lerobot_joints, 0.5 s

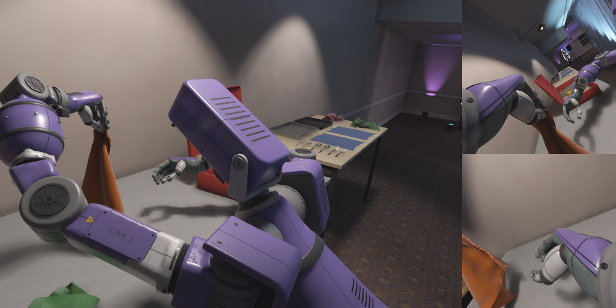R joints 107 89 -73 116 113 -18 49, 551 -251 159, 25 88 -40, 96 -27 0, 28, tips 15 27 124, 21 69 125, 4 69 125, -13 69 122. L joints 138 17 -58 52 131 -75 -45, 594 -46 372, 0 -57 -82, 0 82 -57, 0, tips 16 -38 124, 22 -51 126, 5 -49 125, -13 -47 122. Torso joints 251. Base. Camera -57 602 604, 37 -88 -31, -91 -41 9
{"right_j1.pos": 107.1, "right_j2.pos": 88.9, "right_j3.pos": -72.7, "right_j4.pos": 115.8, "right_j5.pos": 113.2, "right_j6.pos": -18.5, "right_j7.pos": 49.1, "right_grip.pos": 29, "right_thumb_x.pos": 15.3, "right_thumb_y.pos": 26.6, "right_thumb_z.pos": 123.9, "right_index_x.pos": 21.1, "right_index_y.pos": 69.4, "right_index_z.pos": 125.1, "right_middle_x.pos": 4.3, "right_middle_y.pos": 69.1, "right_middle_z.pos": 125.2, "right_ring_x.pos": -12.8, "right_ring_y.pos": 68.9, "right_ring_z.pos": 121.7, "left_j1.pos": 138.2, "left_j2.pos": 17.2, "left_j3.pos": -57.6, "left_j4.pos": 52.1, "left_j5.pos": 130.8, "left_j6.pos": -75.2, "left_j7.pos": -45.4, "left_grip.pos": 0, "left_thumb_x.pos": 15.5, "left_thumb_y.pos": -37.6, "left_thumb_z.pos": 124.3, "left_index_x.pos": 21.8, "left_index_y.pos": -50.6, "left_index_z.pos": 125.7, "left_middle_x.pos": 4.9, "left_middle_y.pos": -49.3, "left_middle_z.pos": 125.2, "left_ring_x.pos": -12.5, "left_ring_y.pos": -46.7, "left_ring_z.pos": 121.6, "t1.pos": 251.3, "forward.pos": 0.0, "left.pos": 0.0, "turn_left.pos": 0.0}

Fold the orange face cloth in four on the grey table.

{"right_j1.pos": 107.5, "right_j2.pos": 72.8, "right_j3.pos": -69.4, "right_j4.pos": 105.5, "right_j5.pos": 117.1, "right_j6.pos": -24.4, "right_j7.pos": 43.3, "right_grip.pos": 29, "right_thumb_x.pos": 15.5, "right_thumb_y.pos": 25.5, "right_thumb_z.pos": 124.7, "right_index_x.pos": 21.1, "right_index_y.pos": 68.4, "right_index_z.pos": 125.1, "right_middle_x.pos": 4.3, "right_middle_y.pos": 68.1, "right_middle_z.pos": 125.2, "right_ring_x.pos": -13.0, "right_ring_y.pos": 68.5, "right_ring_z.pos": 121.8, "left_j1.pos": 138.2, "left_j2.pos": 17.2, "left_j3.pos": -57.6, "left_j4.pos": 52.1, "left_j5.pos": 130.8, "left_j6.pos": -75.2, "left_j7.pos": -45.4, "left_grip.pos": 0, "left_thumb_x.pos": 22.4, "left_thumb_y.pos": -82.6, "left_thumb_z.pos": 96.1, "left_index_x.pos": 18.1, "left_index_y.pos": -22.6, "left_index_z.pos": 109.4, "left_middle_x.pos": 5.0, "left_middle_y.pos": -35.3, "left_middle_z.pos": 116.8, "left_ring_x.pos": -12.5, "left_ring_y.pos": -47.4, "left_ring_z.pos": 121.6, "t1.pos": 251.3, "forward.pos": 0.1, "left.pos": -0.1, "turn_left.pos": 0.0}
